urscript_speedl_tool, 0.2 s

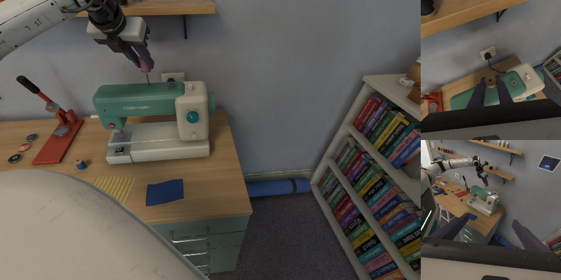R 216 103 81, -45 44 78, 84 -9 54, 128. L -201 251 612, 11 79 61, 98 0 -18, 28. Camera 585, 0 68 73, 100 0 0

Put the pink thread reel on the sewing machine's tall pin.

speedl(in_tool([0.000, 0.000, 0.000, 0.00, 0.00, 0.00]), a=5) # right
rq_move(0) # right
speedl(in_tool([-0.013, 0.001, 0.017, 0.00, 0.00, 0.00]), a=5) # left
rq_move(255) # left
